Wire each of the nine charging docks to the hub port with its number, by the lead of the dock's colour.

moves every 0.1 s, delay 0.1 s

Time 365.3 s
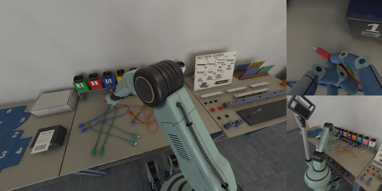C549 R433649365451580535585552500012t500528602i505498642m492499643e508541297

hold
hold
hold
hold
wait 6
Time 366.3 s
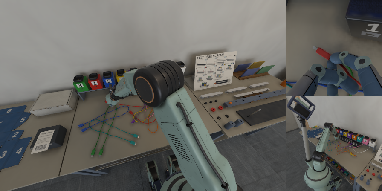C549 R433649365451580535585552500012t500528602i505498642m492499643e508541297

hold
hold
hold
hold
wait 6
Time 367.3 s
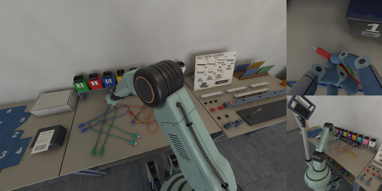C549 R433649365451580535585552500012t500528602i505498642m492499643e508541297

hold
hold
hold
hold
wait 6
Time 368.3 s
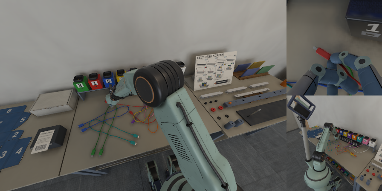C549 R433649365451580535585552500012t500528602i505498642m492499643e508541297

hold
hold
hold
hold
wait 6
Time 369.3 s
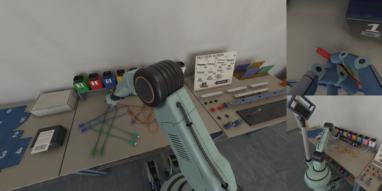C549 R433649365451580535585552500012t500528602i505498642m492499643e508541297

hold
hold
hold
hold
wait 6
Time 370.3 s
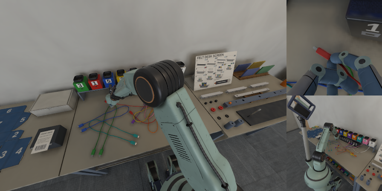C549 R433649365451580535585552500012t500528602i505498642m492499643e508541297

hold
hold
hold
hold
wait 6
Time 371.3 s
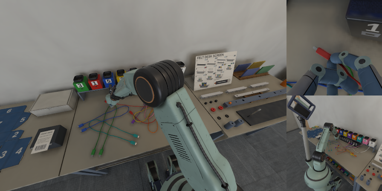C549 R433649365451580535585552500012t500528602i505498642m492499643e508541297

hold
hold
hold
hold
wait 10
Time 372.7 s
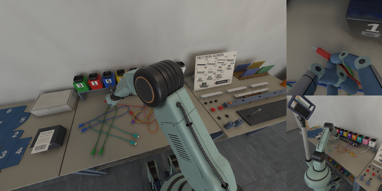C549 R433649365451580535585552500012t500528602i505498642m492499643e508541297

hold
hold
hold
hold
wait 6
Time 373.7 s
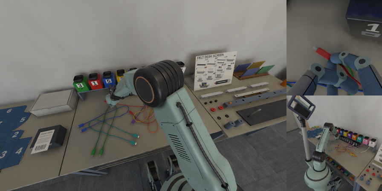C549 R433649365451580535585552500012t500528602i505498642m492499643e508541297

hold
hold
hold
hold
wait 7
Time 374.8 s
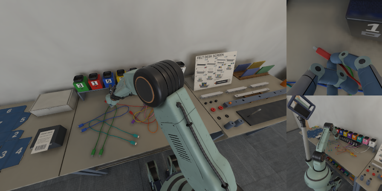C549 R433649365451580535585552500012t500528602i505498642m492499643e508541297

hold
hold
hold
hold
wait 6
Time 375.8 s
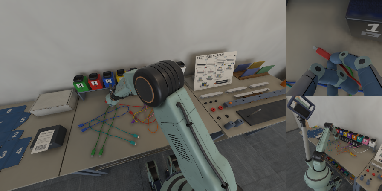C549 R433649365451580535585552500012t500528602i505498642m492499643e508541297

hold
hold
R504498498488509506500
R508495496476518512500
R510495497471522515500
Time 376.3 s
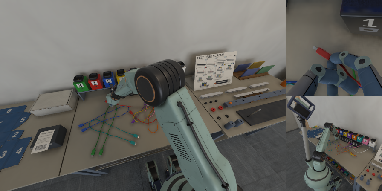C549 R434648365449581530581557486012t500528602i505498642m492499643e509541297

R509497499470522517500
R509498501469523518500
R510499502469522519500
R511501503469522520500
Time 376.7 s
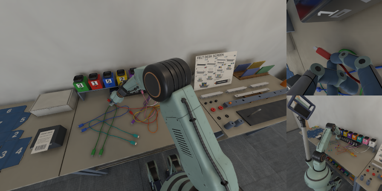C549 R438647364433574512548554431012t500528602i505498642m492499643e516543303

R511502504470522520500
R511504505470522521500
R511506507471521522500
R512506509476518519500
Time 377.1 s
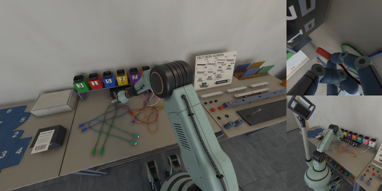C549 R442647365418556508511530405012t500528602i505498642m492499643e519547308

R511505508482514514500
R507503504490508508500
R502502501497503503500
hold
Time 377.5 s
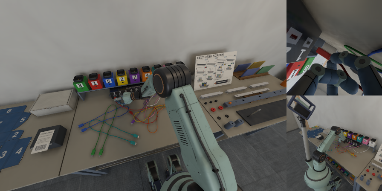C549 R445649368410543511491508401012t500528602i505498642m492499643e522553313

hold
hold
hold
hold
hold
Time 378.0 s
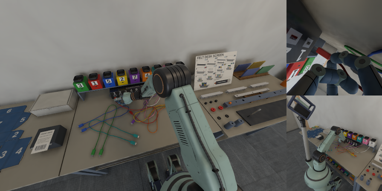C549 R445649368410543512491508401012t500528602i505498642m492499643e522553313

hold
hold
hold
hold
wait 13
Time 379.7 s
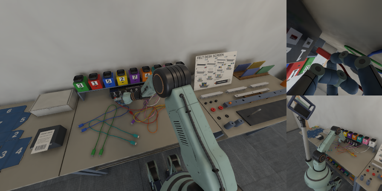C549 R445649368410543512491508401012t500528602i505498642m492499643e522553313

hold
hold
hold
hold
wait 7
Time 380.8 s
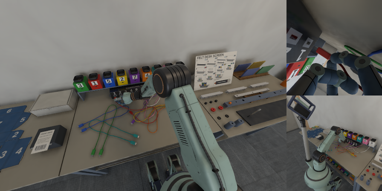C549 R445649368410543512491508401012t500528602i505498642m492499643e522553313

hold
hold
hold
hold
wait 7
